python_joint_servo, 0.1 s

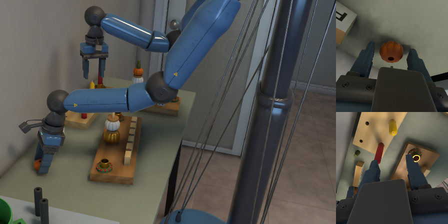R joints -20 26 86 0 -111 70, 550 -45 201, 0 0 -100, -77 -64 0, 52. L joints 9 19 62 -8 -67 -150, 586 323 24, 22 16 -96, -60 80 0, 64. Torso joints 792. Base. Camera 61 1308 803, 12 -88 -46, -98 -19 11
right.servo_j([-0.348, 0.448, 1.494, 0.001, -1.943, 1.223])
right.gripper.move(0.052)
left.servo_j([0.154, 0.337, 1.077, -0.138, -1.171, -2.617])
left.gripper.move(0.064)
torso.move(0.792)
base.move(0.000, 0.000, 0.000)

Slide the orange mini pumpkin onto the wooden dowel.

left.servo_j([0.154, 0.345, 1.051, -0.139, -1.153, -2.615])
left.gripper.move(0.038)
